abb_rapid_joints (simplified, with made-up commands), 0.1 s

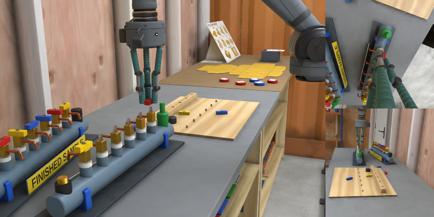R joints -12 -5 33 80 -23 80 27, 608 153 159, 0 0 -100, -54 -84 0, 22. Torso joints 732. Base. Camera 176 1028 397, 39 -88 -27, -92 -40 -2
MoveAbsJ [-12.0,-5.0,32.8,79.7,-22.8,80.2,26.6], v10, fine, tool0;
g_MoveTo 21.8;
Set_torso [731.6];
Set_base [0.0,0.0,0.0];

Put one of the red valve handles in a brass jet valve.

MoveAbsJ [-12.2,-5.0,33.4,80.5,-22.8,79.0,27.7], v50, fine, tool0;
g_MoveTo 0.0;
